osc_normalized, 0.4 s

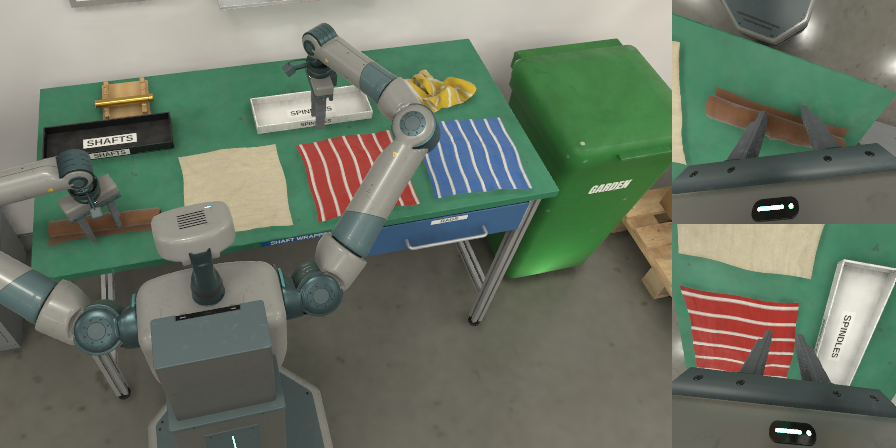R 589 -356 990, 0 0 -100, 100 1 0, 43. L 388 241 900, 11 0 -99, -44 90 -5, 60. Base. Camera -653 -50 2195, 58 -18 -80, -23 -97 5

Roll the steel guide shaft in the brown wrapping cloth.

[-0.002, -0.001, 0.001, 0.000, 0.000, 0.000, 0.34, 0.036, 0.000, 0.064, -0.023, 0.031, 0.304, 0.01, 0.000, 0.000, 0.000]
